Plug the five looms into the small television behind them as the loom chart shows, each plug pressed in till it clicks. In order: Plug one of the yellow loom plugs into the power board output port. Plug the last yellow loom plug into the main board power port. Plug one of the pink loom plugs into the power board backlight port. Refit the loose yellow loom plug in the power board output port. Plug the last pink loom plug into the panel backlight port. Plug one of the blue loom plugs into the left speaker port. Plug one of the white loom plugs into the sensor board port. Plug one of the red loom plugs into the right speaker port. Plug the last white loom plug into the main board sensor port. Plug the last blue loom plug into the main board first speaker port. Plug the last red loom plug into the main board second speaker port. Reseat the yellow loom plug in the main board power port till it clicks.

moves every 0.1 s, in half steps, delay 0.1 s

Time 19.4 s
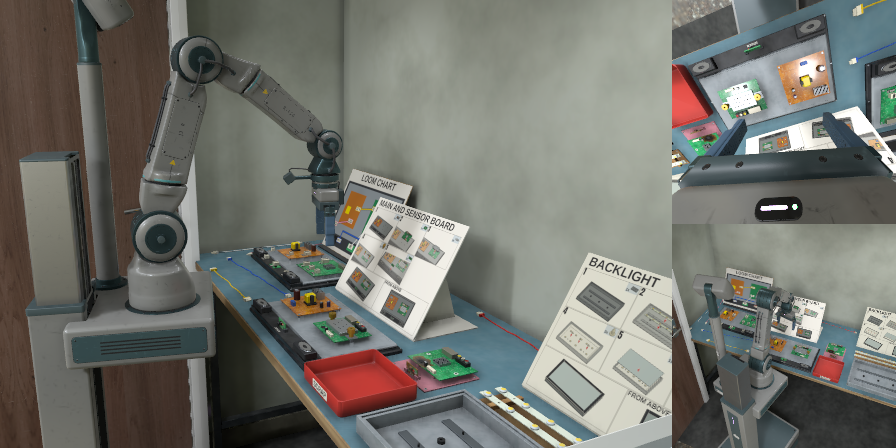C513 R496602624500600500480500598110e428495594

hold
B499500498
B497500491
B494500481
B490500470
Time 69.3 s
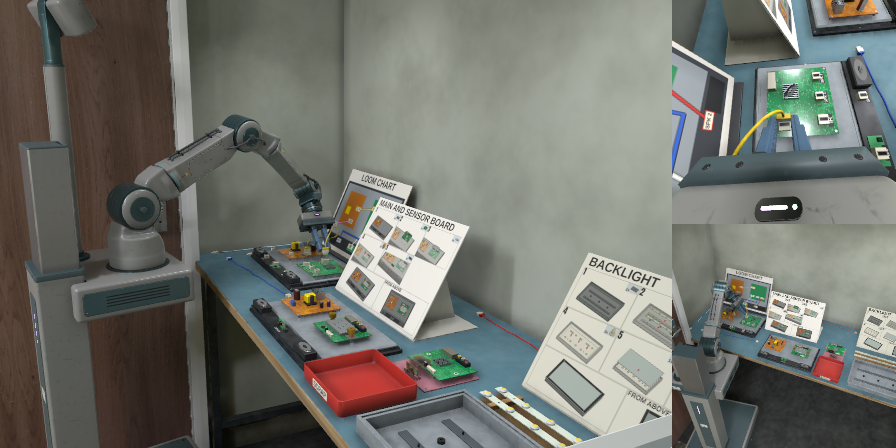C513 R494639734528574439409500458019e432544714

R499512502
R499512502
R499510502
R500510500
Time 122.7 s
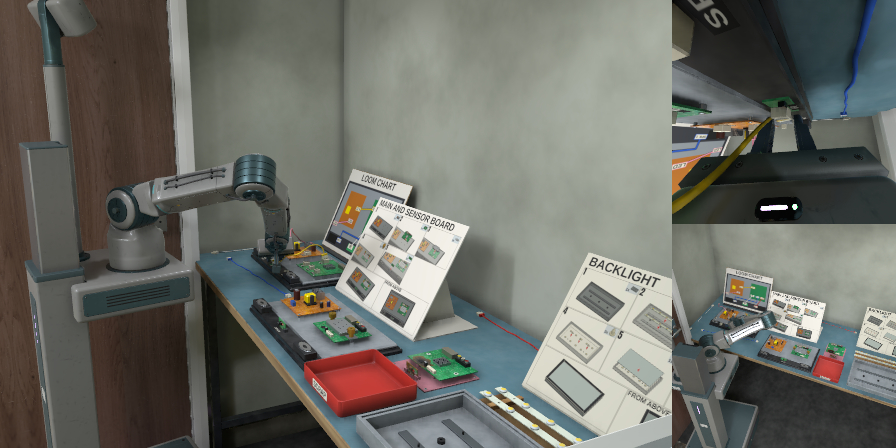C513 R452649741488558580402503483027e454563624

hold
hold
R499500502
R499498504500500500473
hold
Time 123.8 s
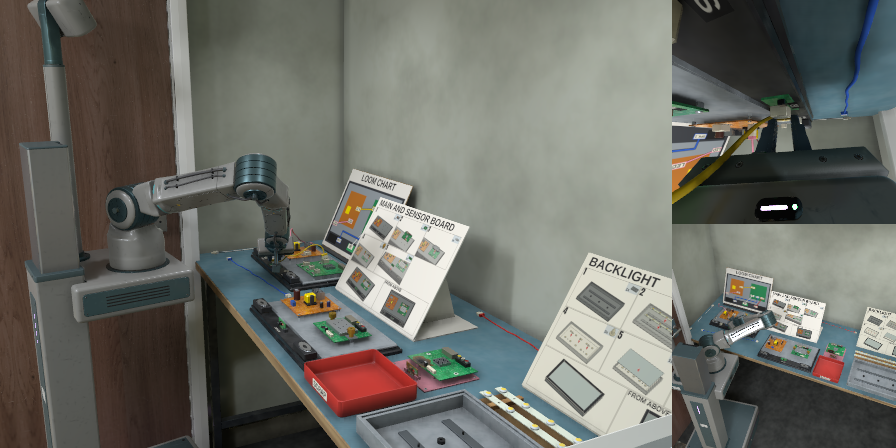C513 R452649742488558580402503483019e454563624

R508480503486498496500
R516476506474498492500
R523474513459498485500
R527474513450496481500
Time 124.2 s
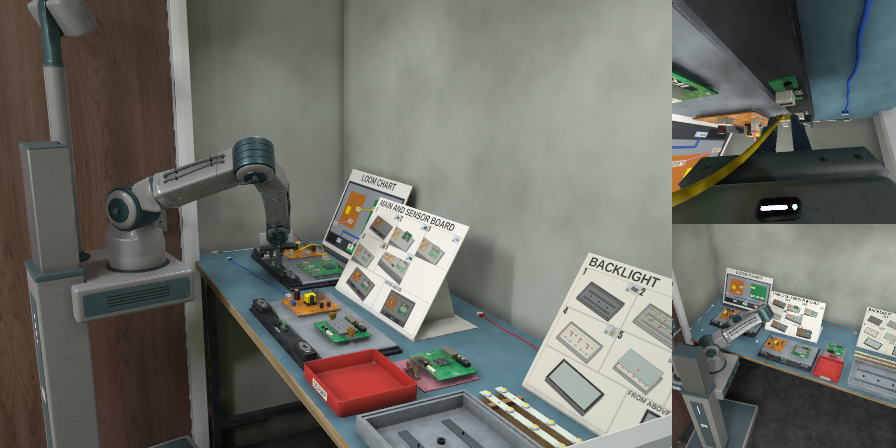C513 R454645742489566574402505481019e452550632

R532472517444496480500e412352691
R536472519443496481500e403390683
R537472520440494482500e407430666
R538474518436494481500e419466650
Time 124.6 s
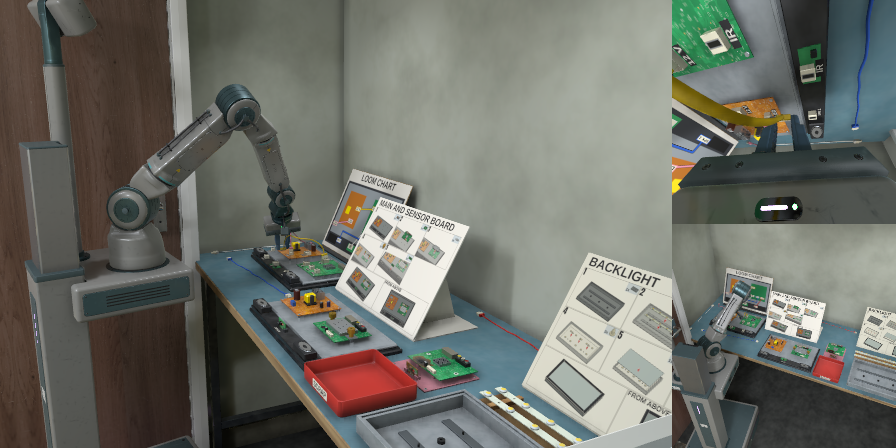C513 R460640746498589545404510476019e436521667

R543476519431494478500e436496640
R546482521428492479500e453526639
R547488519425492479500e464554642
R546498518424494481500
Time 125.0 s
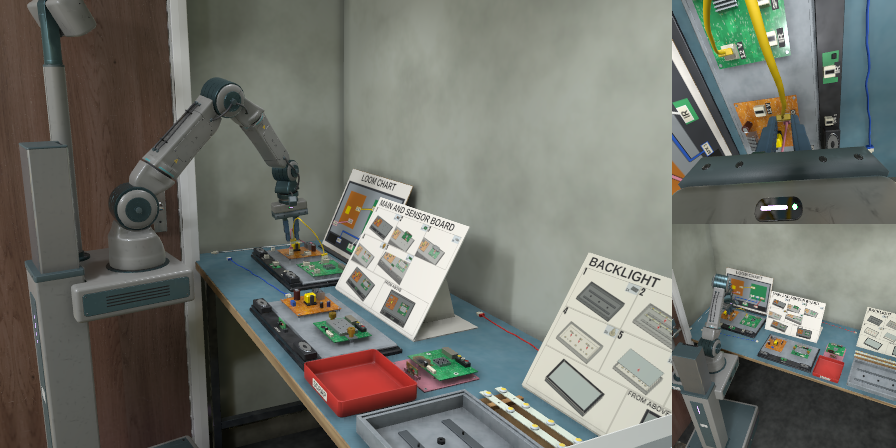C513 R469634750510600501406510466019e423519696

R543506519430494482500
R536516514442494486500
R526522508456496490500
R516522501474498495500
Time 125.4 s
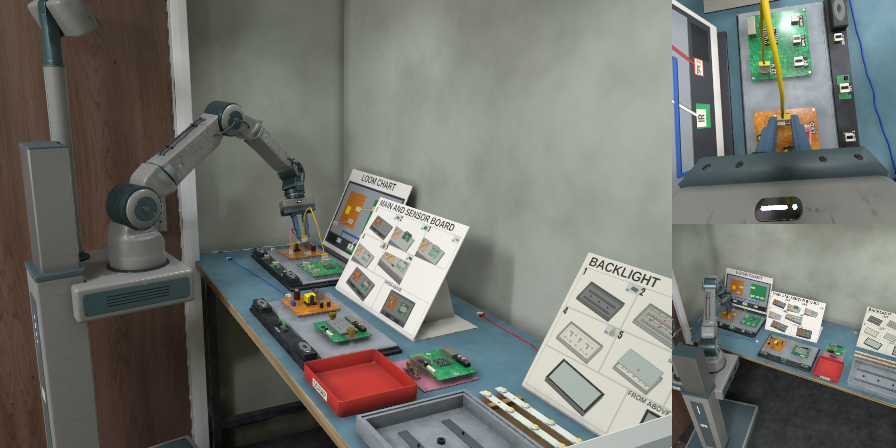C513 R477634754522588457409503459019e420536719

R508518498487498498500
hold
hold
hold
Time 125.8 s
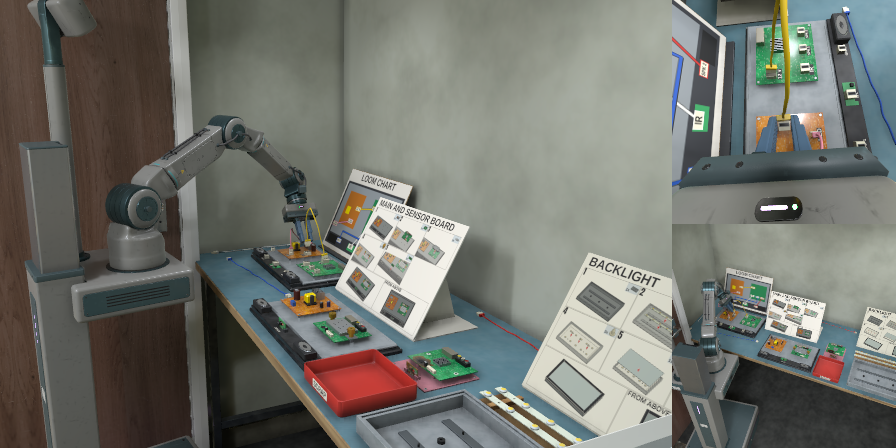C513 R479638754525581446409500458019e420545725

hold
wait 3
R501506503
R500512507
R499516509
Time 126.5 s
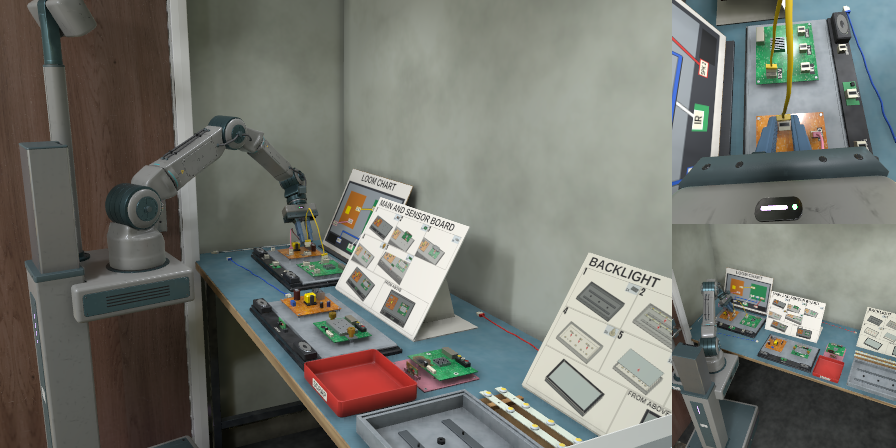C513 R479638755525581447409500458019e420545725

R498516506
R499514502
R500510500
R500510500
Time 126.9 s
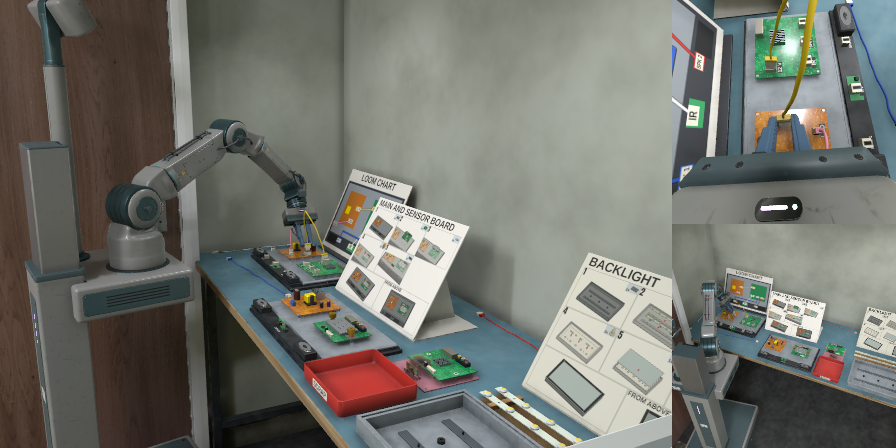C513 R479641756525581446409500458019e420547727

R500512500
R500516500
R500520500
R500526500
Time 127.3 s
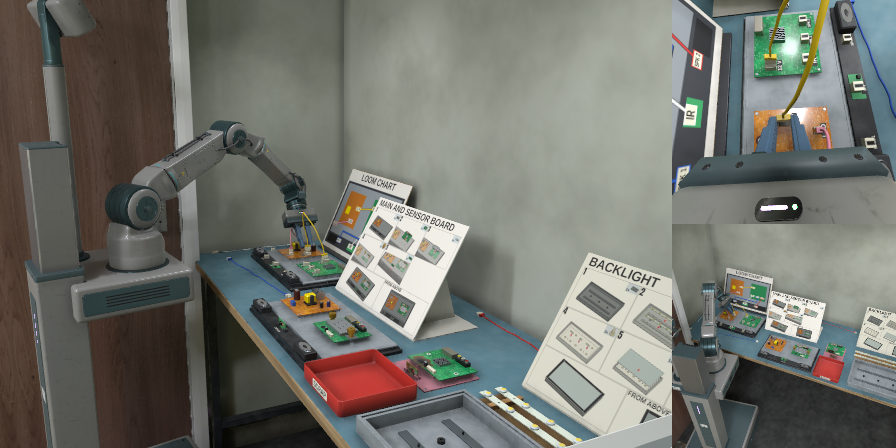C513 R479643756525580446409500458019e421549727

R501532498502500501500
R501528498
hold
hold
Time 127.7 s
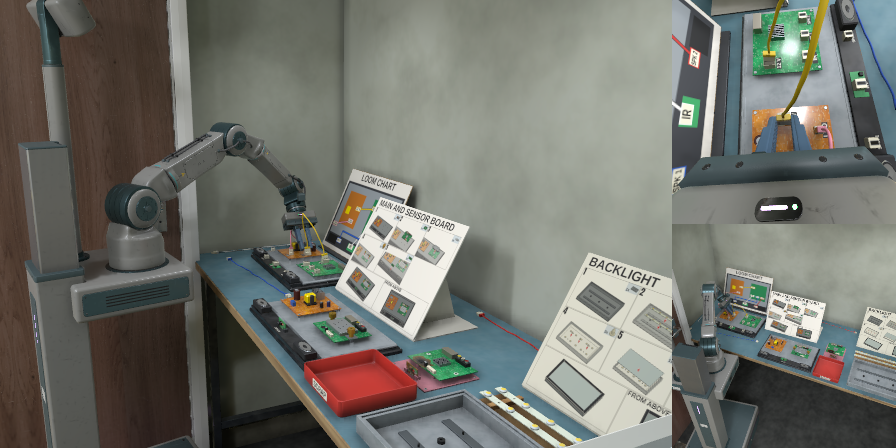C513 R479644756526580446409501458019e421550728

R501510498
R501502498
R501500498
R501500498502500501513
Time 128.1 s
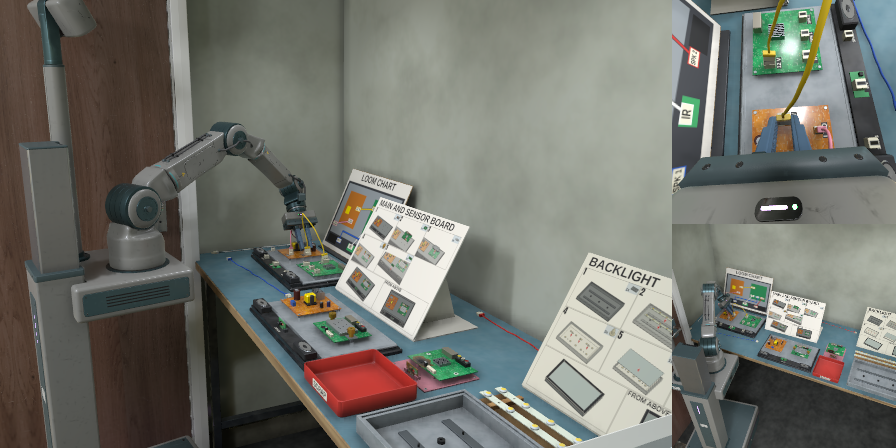C513 R479644756525581446409500458019e421550728

hold
hold
hold
hold
hold
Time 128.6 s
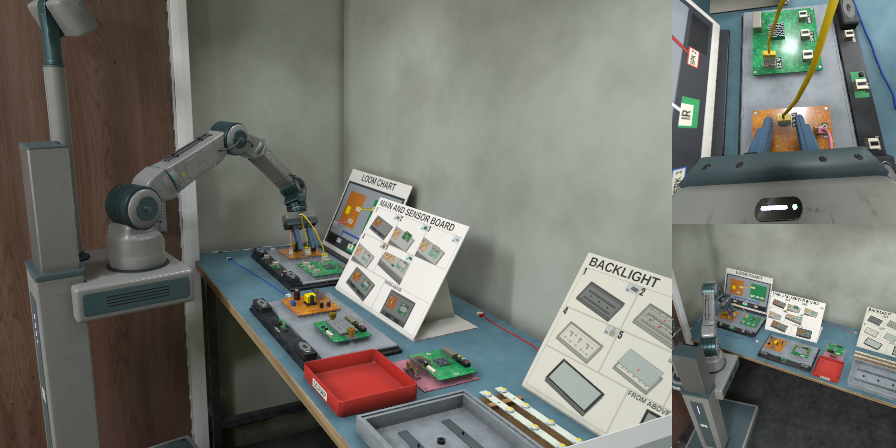C513 R479644756525581447409500458032e421549727

R498492506
R497482512
R496462521504502498500
R497444529509504494500
R505426537519510489500
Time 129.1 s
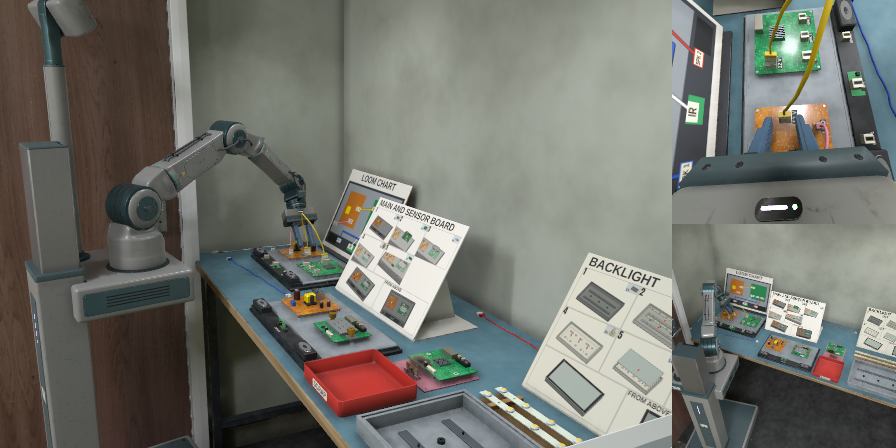C513 R478641758525581447409501458032e420548727

R513416542529514486497
R523420556542522480500
R527430575550526478500
R524448598555530479500
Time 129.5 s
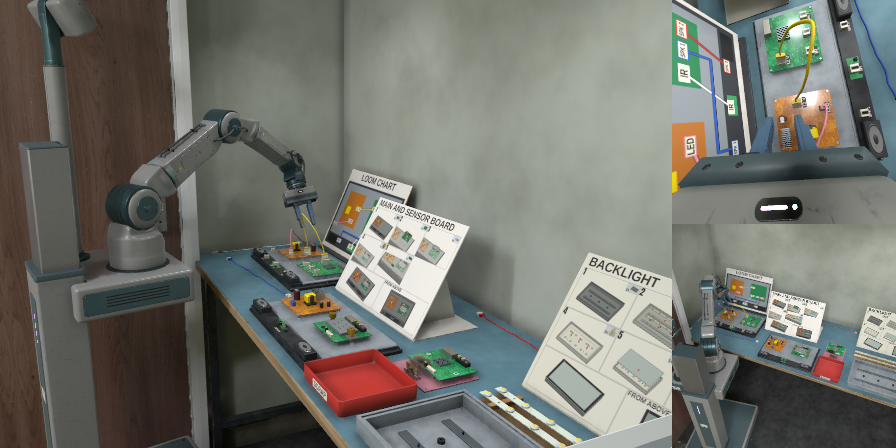C513 R481625767529588462406518470029e417539724

R520464611558532481496
R516480614560532482500
R515488608563532484500
R511504596567534489500
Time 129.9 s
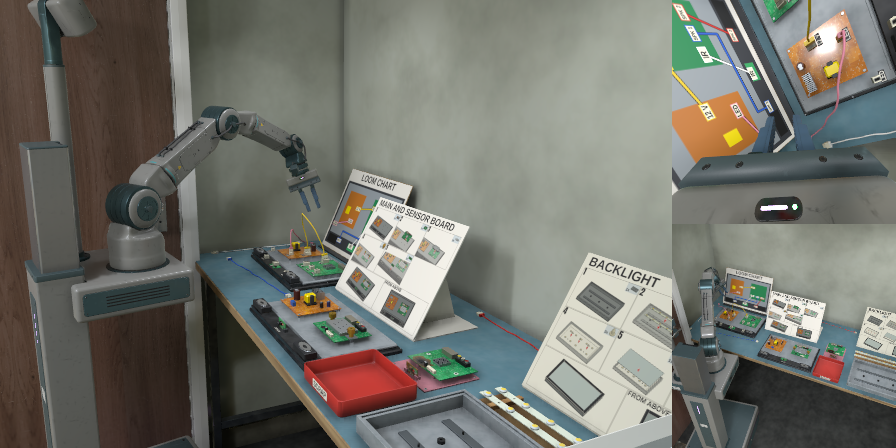C513 R485616789537593491407537502025e415538724

R508516582572534493500
R503536567572534497500
R500554555569532500500
R495580547565528503500
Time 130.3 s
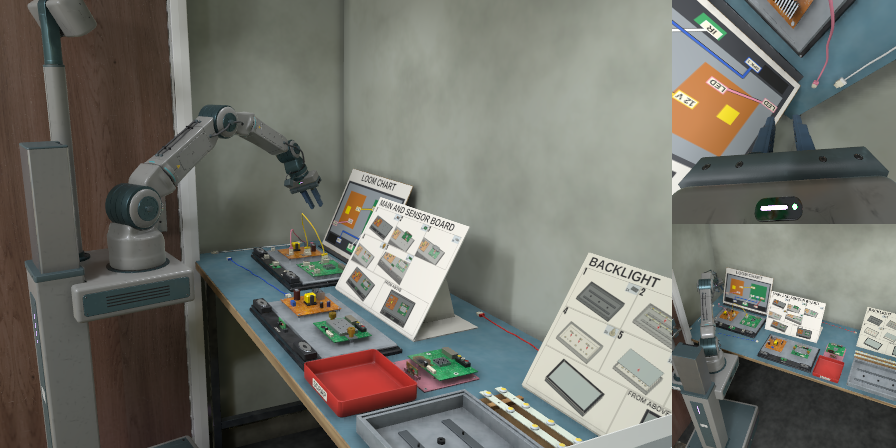C513 R486619806544586526415531542025e414536724

R493596539557522504500
R491600528544516505500
R492592519531510504500
R494570508519506501500
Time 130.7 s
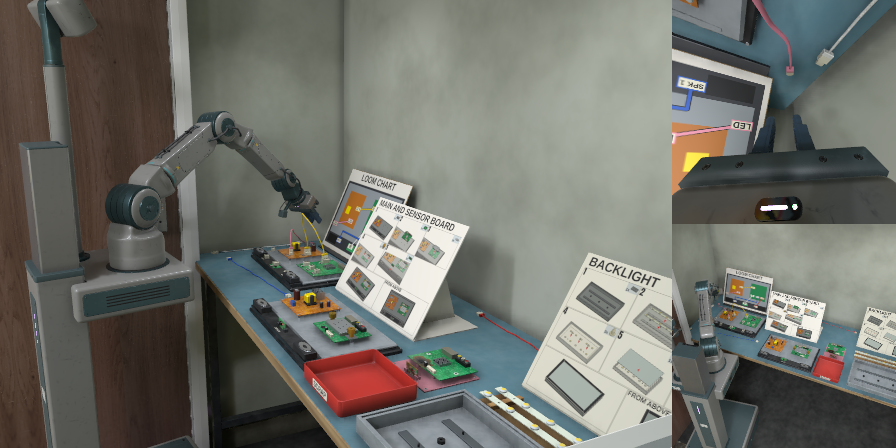C513 R485636815548572550423507563025e411543730

R495544504509502501500
R500518500
hold
hold
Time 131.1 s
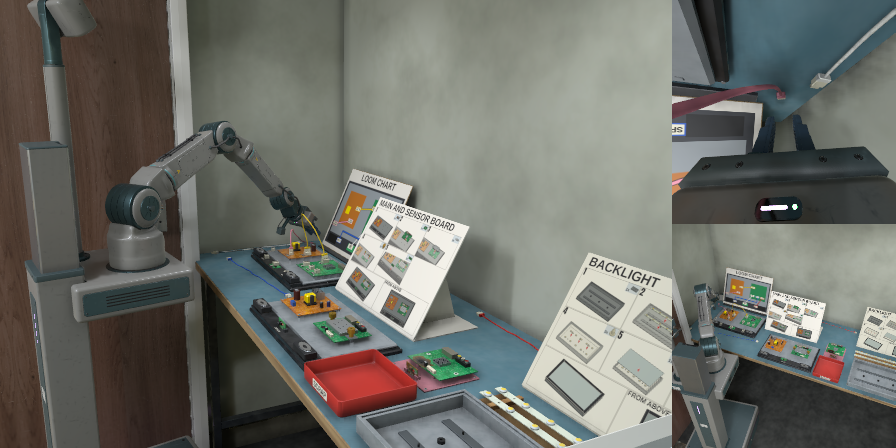C513 R484647817548568555424500565025e411550734

hold
hold
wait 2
R498508496
R494518494
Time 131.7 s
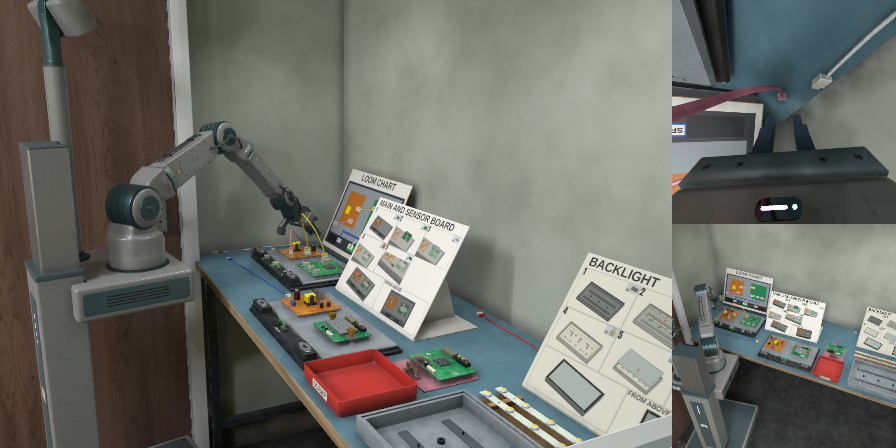C513 R484647817548568555424500565025e411550734

R493528493
R493528493
R496524492
R496516495
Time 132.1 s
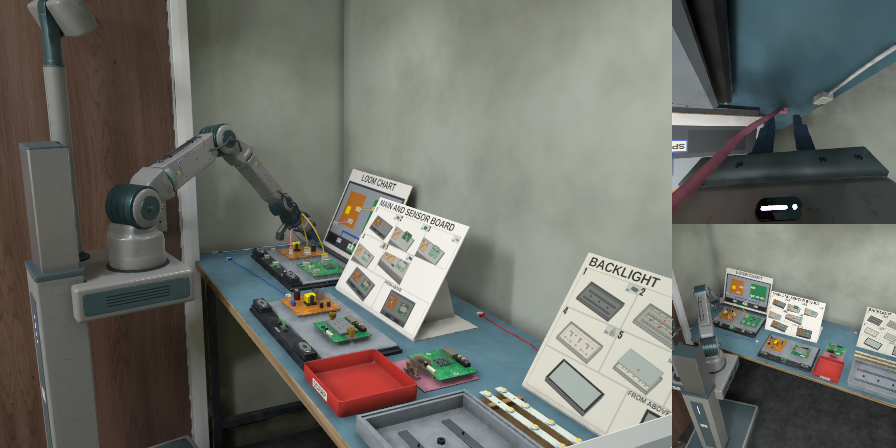C513 R483652815548568555424500565025e411552735

hold
hold
hold
R500500500500502500475
hold
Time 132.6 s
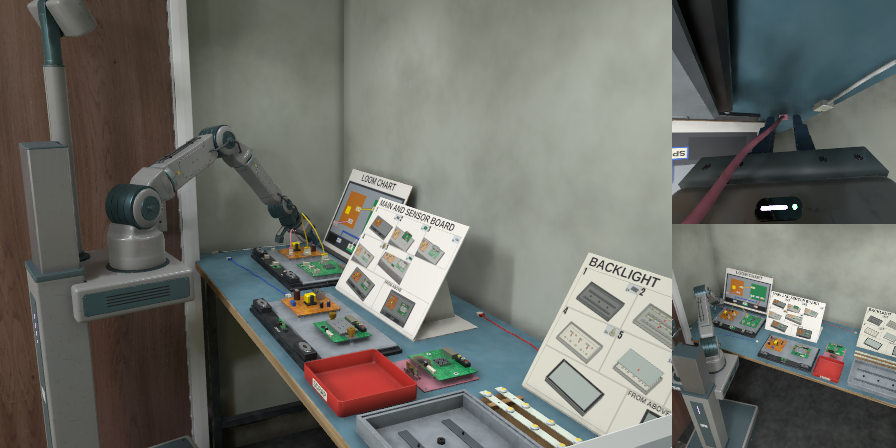C513 R483653815548568555424500565025e410553736

hold
R501500498
hold
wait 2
R499494497498498499500
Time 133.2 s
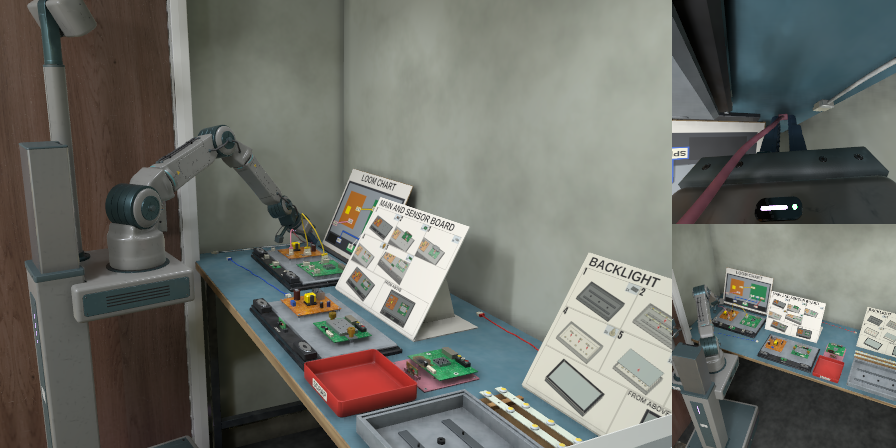C513 R483653815548568555425500566011e410553736

R496488495496496499500
R488480485485492497500
R479476474473488497500
R464474460457478496500
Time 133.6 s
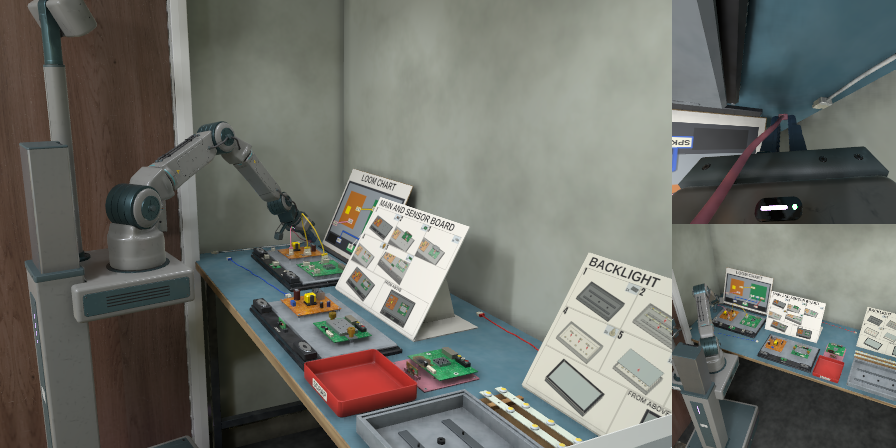C513 R480650812547572551421508561011e409548734

R453476447445470497500
R448478437435464497500
R446478433430462501500
R444480432431460507500
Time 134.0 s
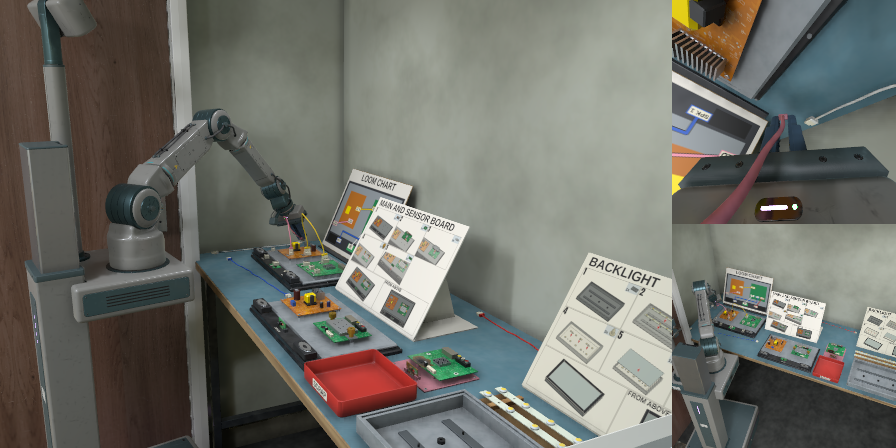C513 R472646801541586530412529537011e408540730

R446480430433458511500
R443484431433456513500
R443484431435456519500
R443486434437458523500
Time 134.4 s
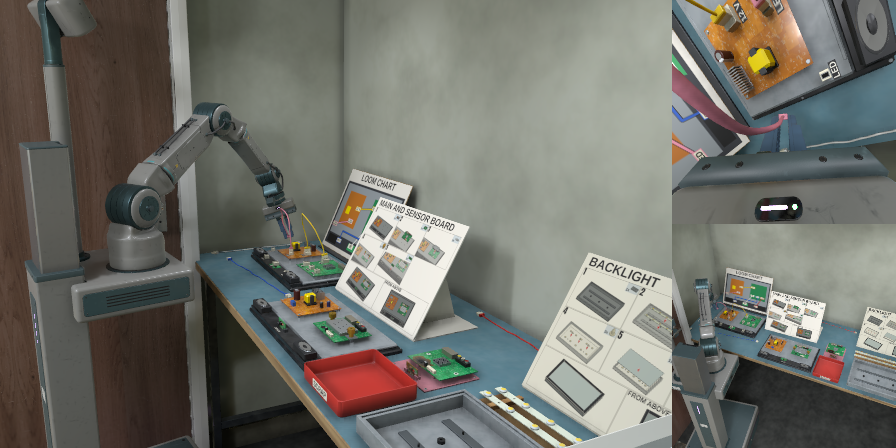C513 R459642785529595492405528489011e409535726

R448488437442460526500
R458494448453468524500
R469500460465476520500
R481506475478484512500
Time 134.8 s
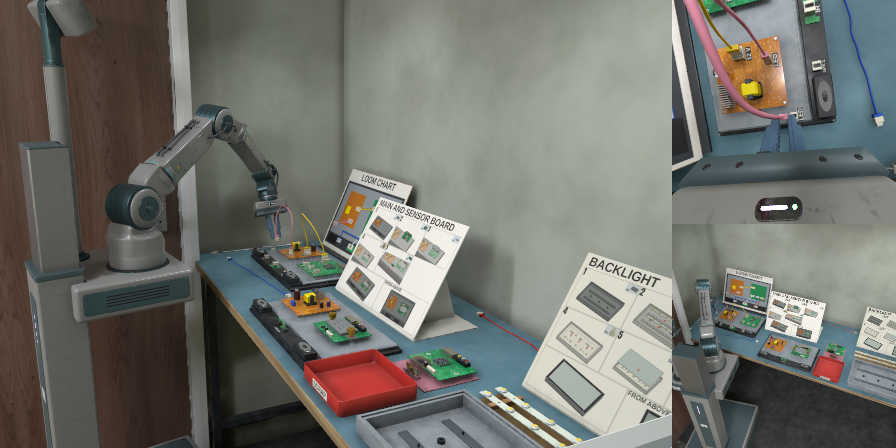C513 R451640775520593468407507463011e410537727

R489508488489492505500
R495506497496498502500
hold
hold
